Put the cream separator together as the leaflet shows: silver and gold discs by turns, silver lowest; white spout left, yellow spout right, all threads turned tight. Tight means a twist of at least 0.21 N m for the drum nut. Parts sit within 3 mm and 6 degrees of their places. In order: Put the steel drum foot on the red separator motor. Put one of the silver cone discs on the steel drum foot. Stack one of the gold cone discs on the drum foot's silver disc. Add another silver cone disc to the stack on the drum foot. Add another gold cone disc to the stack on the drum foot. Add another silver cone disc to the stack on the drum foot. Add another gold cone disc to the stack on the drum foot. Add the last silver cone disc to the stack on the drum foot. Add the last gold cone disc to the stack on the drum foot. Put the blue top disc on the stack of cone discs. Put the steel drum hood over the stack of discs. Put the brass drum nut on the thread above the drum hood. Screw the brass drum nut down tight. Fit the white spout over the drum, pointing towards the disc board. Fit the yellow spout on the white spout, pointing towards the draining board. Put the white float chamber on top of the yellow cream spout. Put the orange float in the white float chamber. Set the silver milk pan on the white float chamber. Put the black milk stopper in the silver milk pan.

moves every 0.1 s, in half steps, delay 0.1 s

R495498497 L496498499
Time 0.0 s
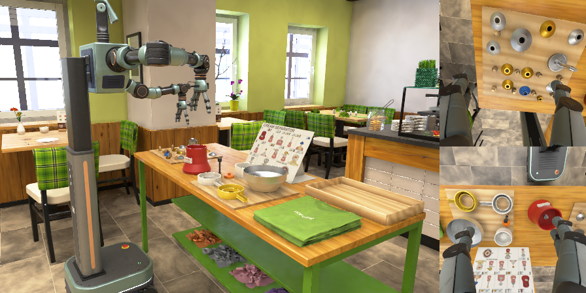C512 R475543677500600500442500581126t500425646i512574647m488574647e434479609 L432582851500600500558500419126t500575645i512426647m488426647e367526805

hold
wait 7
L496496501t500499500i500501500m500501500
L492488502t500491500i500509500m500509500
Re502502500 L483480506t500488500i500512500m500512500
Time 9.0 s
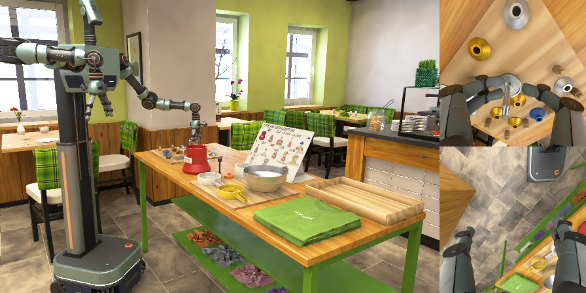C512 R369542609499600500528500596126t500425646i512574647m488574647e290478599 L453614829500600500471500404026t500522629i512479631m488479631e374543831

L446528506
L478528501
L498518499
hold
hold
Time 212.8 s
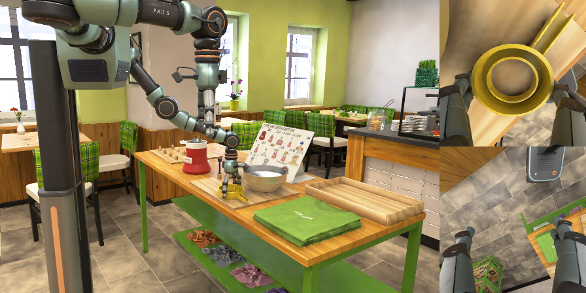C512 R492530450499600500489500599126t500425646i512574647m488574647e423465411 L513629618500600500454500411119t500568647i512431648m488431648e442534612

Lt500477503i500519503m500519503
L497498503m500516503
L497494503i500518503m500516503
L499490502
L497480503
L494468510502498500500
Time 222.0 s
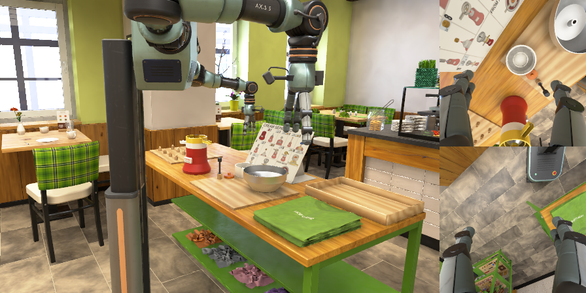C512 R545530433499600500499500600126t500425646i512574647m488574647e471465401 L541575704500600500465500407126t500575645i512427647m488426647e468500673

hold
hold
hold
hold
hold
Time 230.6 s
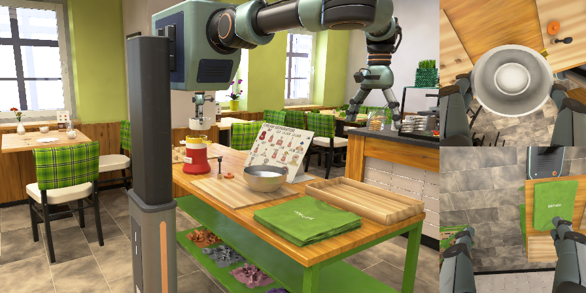C512 R608529485499600499448500585126t500425646i512574647m488574647e563465420 L468563726500600500518500402114t500565646i512434647m488434647e430502655

L495496497
hold
hold
hold
hold
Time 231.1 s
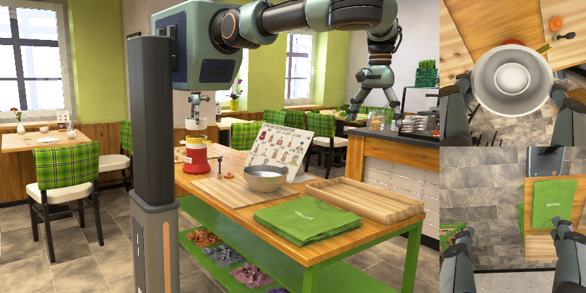C512 R609529487500600500447500585126t500425646i512574647m488574647e565465421 L465563726500600500519500402114t500565646i512434647m488434647e430503654

hold
hold
hold
hold
hold
L498504499
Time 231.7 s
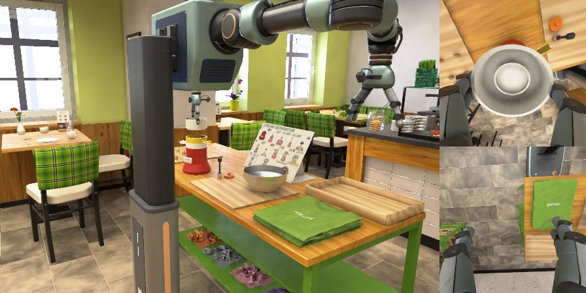C512 R609529486500600500447500585126t500425646i512574647m488574647e565465421 L466563726500600500519500402114t500565646i512434647m488434647e430503654

L500514498
L499530496
L497538497
L497534497
L500524498
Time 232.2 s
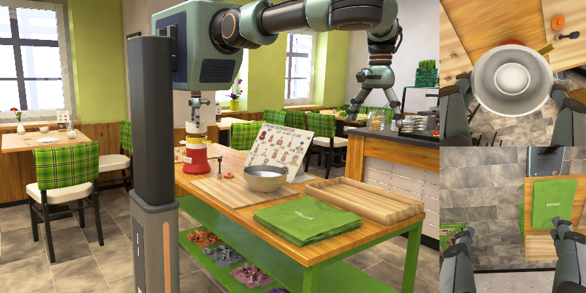C512 R609529486500600500447500585126t500425646i512574647m488574647e565465421 L466570726500600500519500402114t500565646i512434647m488434647e432506653

L500510498
hold
hold
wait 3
L497506497
L497514495502500500500
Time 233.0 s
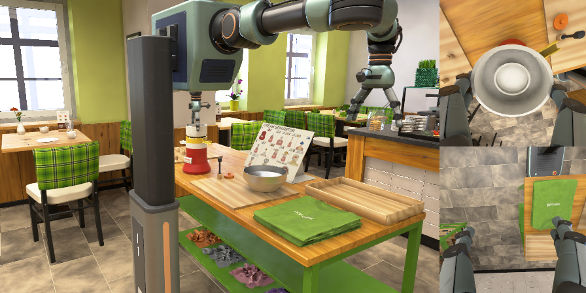C512 R609529486500600500447500585126t500425646i512574647m488574647e565465421 L466573726500600500519500402114t500565646i512434647m488434647e433507653

L497516495
L500512498
L500506498
hold
hold
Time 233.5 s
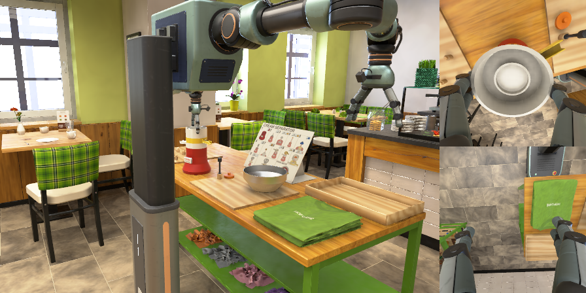C512 R609529486500600500447500585126t500425646i512574647m488574647e565465421 L466576725500600501519501402114t500565646i512434647m488434647e433508653

hold
L498498499500498500500t500489502i500510502m500510502
Lt500501500i500500501m500500501
L498496499t500501500i500498500m500498500
L498492499500502500500t500502500i500497500m500497500
L500488498t500503500i500497500m500497500
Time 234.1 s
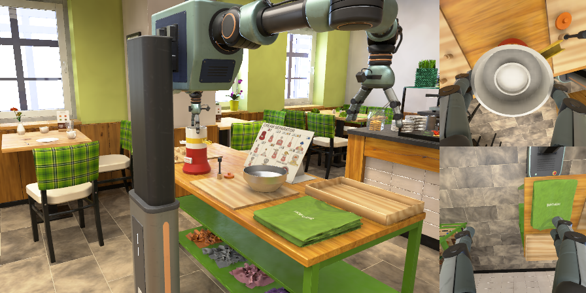C512 R609529486500600500447500585126t500425646i512574647m488574647e565465421 L466576725500600500519500402120t500568646i512431647m488431647e433508653

L500482498t500505501i500496500m500495500
L499474496t500506500i500497500
L497466497i500498500
L497470497i500499500
L498480499
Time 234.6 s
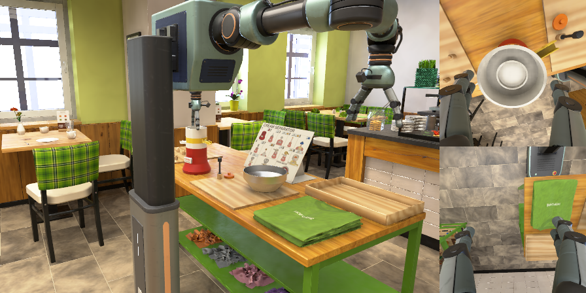C512 R609529486500600500447500585126t500425646i512574647m488574647e565465421 L466569725500600501519501402126t500575646i512427647m488426647e431505653

L500490498
L500494498i500499500
hold
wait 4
L495498497
hold
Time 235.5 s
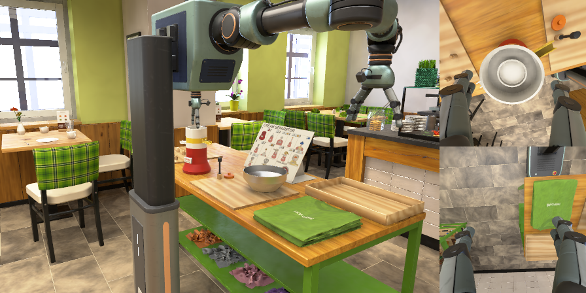C512 R609529486500600500447500585126t500425646i512574647m488574647e565465421 L466568725500600500519500402126t500575646i512426647m488426647e430505654

hold
hold
L500490498t500492500i500509500m500508500
L500482498t500488500i500512500m500512500
L503474495t500490499m500510499
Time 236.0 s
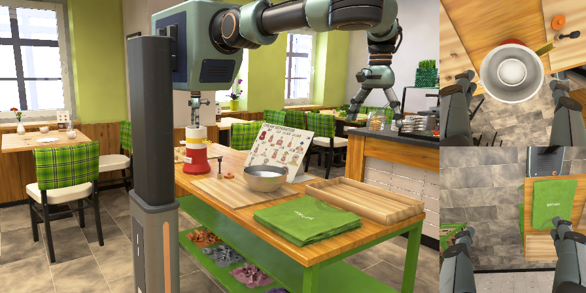C512 R609529486500600500447500585126t500425646i512574647m488574647e565465421 L465567725500600501519501402116t500567646i512434648m488434648e430504654

L506472490t500492499i500509499m500510499
L515466484t500494499i500510499m500510499
L522464479t500494500i500510500m500511500
L532474470t500494500i500511500m500512500
L539488464t500493500i500512500m500513500
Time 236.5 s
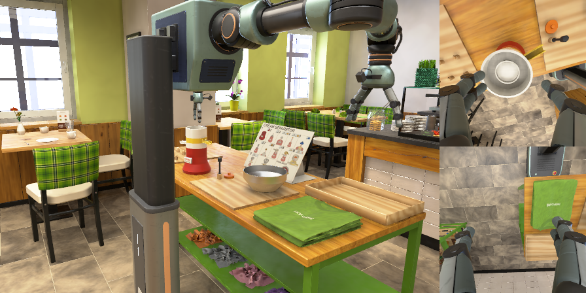C512 R609529486500600500447500585126t500425646i512574647m488574647e565465421 L471559721500600501519501402089t500556646i512449647m488451647e427501654

L546502459t500492500i500511500m500512500
L550512458t500491500i500511500m500512500
L546524460t500491500i500512500m500512500
L544534461t500491500i500512500m500512500
L541540464t500491500i500512500m500512500
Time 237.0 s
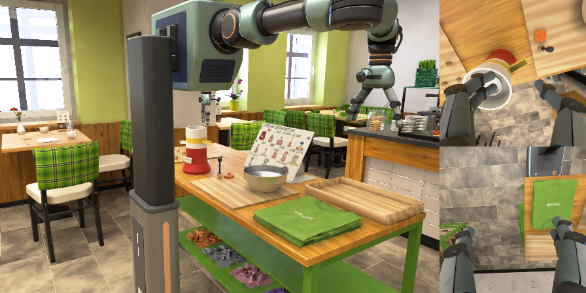C512 R609529486500600500447500585126t500425646i512574647m488574647e565465421 L483564711500600501519501402058t500543646i512467647m488469647e430509651

L537542467t500489500i500511500m500505500
L535548467t500488500i500506500m500505500
L536550469t500488500i500504500
L534548469t500498499i500503499
L534548469t500493498i500508498m500508498
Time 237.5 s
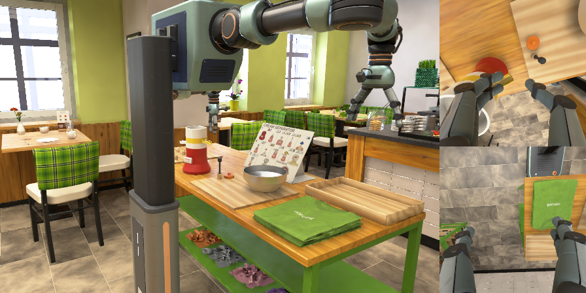C512 R609529486500600500447500585126t500425646i512574647m488574647e565465421 L493577703500600500519500402034t500528646i512477647m488477647e437519646

L534550469t500497500i500501500m500501500
L534550469t500491499i500505499m500505499
L536550469t500499501i500497501m500497501
L534550471t500499501
L534552471
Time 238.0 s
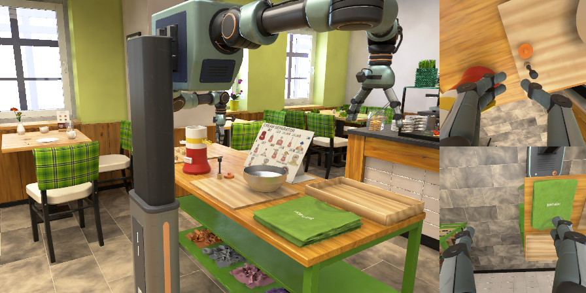C512 R609529486500600500447500585126t500425646i512574647m488574647e565465421 L503592695500600500519500402027t500523645i512479647m488479646e446528639

L532550472
L534552469
L531554472
L522558480
L511560487
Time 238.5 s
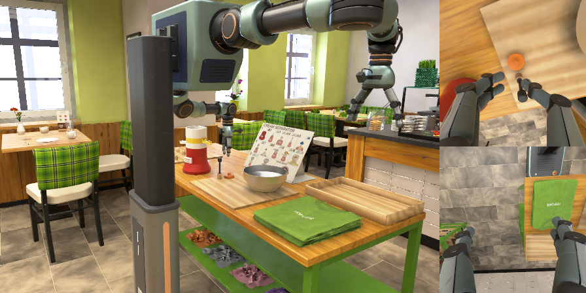C512 R609529486500600500447500585126t500425646i512574647m488574647e565465421 L511605689500600500519500402027t500523646i512478647m488478647e456534632

L506562492
L503564495
L501560498
L500554498
L498544499
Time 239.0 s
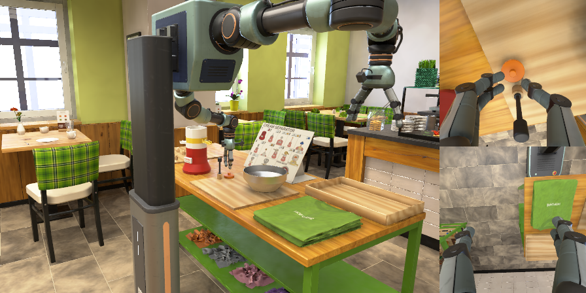C512 R609529486500600500447500585126t500425646i512574647m488574647e565465421 L512621688500600500519500402027t500523646i512478647m488478647e465534630

L498536499
L498524500
L498518499
hold
L498502499
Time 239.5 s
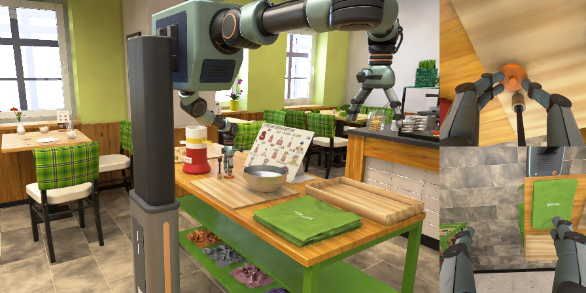C512 R609529486500600500447500585126t500425646i512574647m488574647e565465421 L512628688500600501519500402027t500523646i512478647m488478647e469533631

hold
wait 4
L499500502
hold
hold
hold
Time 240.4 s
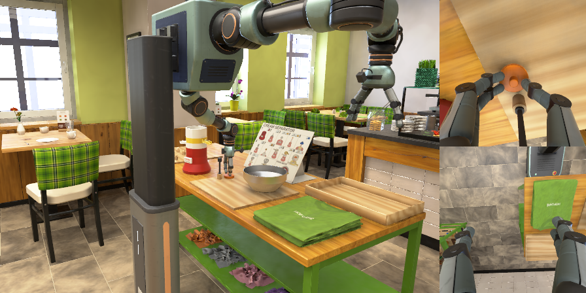C512 R609529486499600500447500585126t500425646i512574647m488574647e565465421 L512628688500600500519500402027t500523646i512478647m488478647e470532632

L498500499t500494500i500505500m500505500
L498502499
Lt500494500i500505500m500505500
L498502499t500494500i500506500m500505500
Lt500495500i500505500m500505500
Lt500495500i500506500m500505500
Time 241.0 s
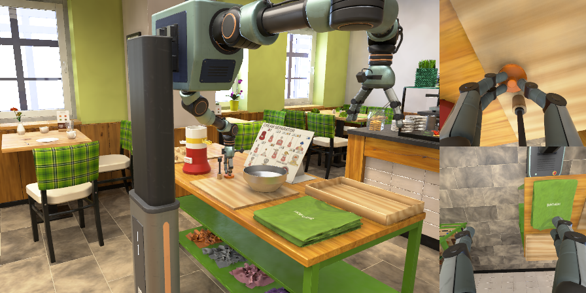C512 R609529486500600500447500585126t500425646i512574647m488574647e565465421 L513629688500600501519500402011t500514646i512486647m488486647e471532632

L496500501t500499500i500501500m500501500
Lt500495497i500504498m500504498
L496498499t500490496i500507497m500507497
L498492499t500488494i500510496m500509496
L498480499t500489495
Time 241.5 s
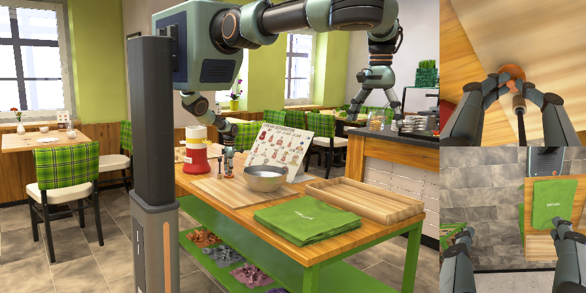C512 R609530486499600500447500585126t500425646i512574647m488574647e565465421 L512628688500600500519500402004t500510644i512489646m488489646e470532631

L498466500m500508497
L493444506
L488424517
L476414538
L466416557
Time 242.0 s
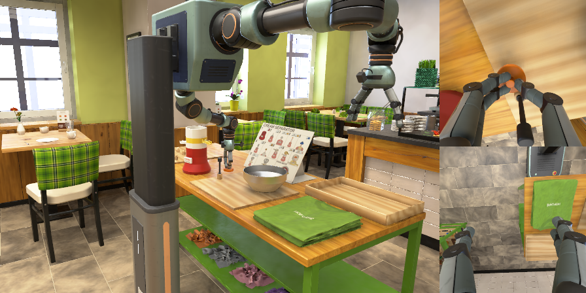C512 R609529486499600500447500585126t500425646i512574647m488574647e565465421 L511615690500600501519501402004t500510644i512489646m488489646e461533633

L461416569
L461420569
L458418567498500500500
L457414561
L454410550
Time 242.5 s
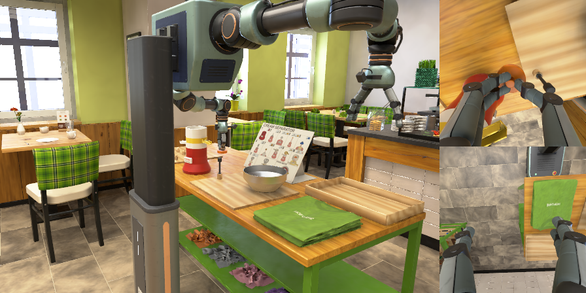C512 R609529486499600500447500585126t500425646i512574647m488574647e565465421 L501594708500600500519500402004t500510644i512489646m488489646e455523644

L452404540
L453404527
L451400520
L447400510
L442404507
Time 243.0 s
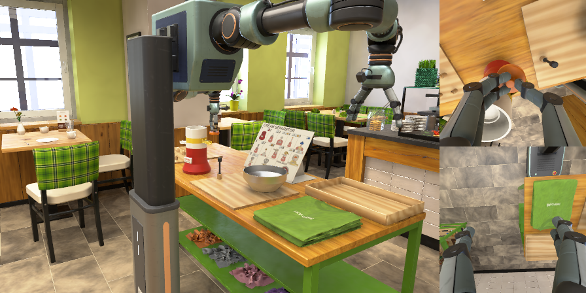C512 R609529486500600500447500585126t500425646i512574647m488574647e565465421 L489569717500600500519500402004t500510644i512489646m488489646e442512652

L428422517
L416446528
L412488537
L420526537
L448560524
